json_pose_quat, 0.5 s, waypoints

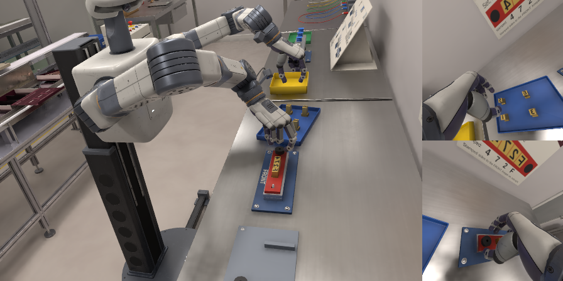R 523 -84 71, 3 -2 -100, 88 -48 3, 43, tips 15 18 124, 24 76 125, 6 76 125, -10 40 66, -22 39 59. L 542 177 160, 0 0 -100, -100 1 0, 22, tips 15 -21 124, 15 -73 125, 6 -43 74, -10 -40 66, -21 -39 60. Base. Camera 639 -942 612, -30 81 -51, 95 27 -14
{"right": {"position": [0.523, -0.084, 0.071], "rotation": [0.014, 0.860, 0.511, 0.006], "gripper": 0.043, "thumb": [0.015, 0.018, 0.124], "index": [0.024, 0.076, 0.125], "middle": [0.006, 0.076, 0.125], "ring": [-0.010, 0.040, 0.066], "little": [-0.022, 0.039, 0.059]}, "left": {"position": [0.542, 0.177, 0.160], "rotation": [0.002, -0.705, 0.709, 0.001], "gripper": 0.022, "thumb": [0.015, -0.021, 0.124], "index": [0.015, -0.073, 0.125], "middle": [0.006, -0.043, 0.074], "ring": [-0.010, -0.040, 0.066], "little": [-0.021, -0.039, 0.060]}, "base": [0.000, 0.000, 0.000]}

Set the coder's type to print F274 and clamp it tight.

{"right": {"position": [0.518, -0.157, 0.086], "rotation": [0.011, 0.789, 0.614, 0.005], "middle": [0.006, 0.076, 0.126], "little": [-0.021, 0.039, 0.059]}, "left": {"position": [0.541, 0.177, 0.161], "thumb": [0.015, -0.020, 0.124], "middle": [0.006, -0.043, 0.073], "little": [-0.022, -0.039, 0.059]}}
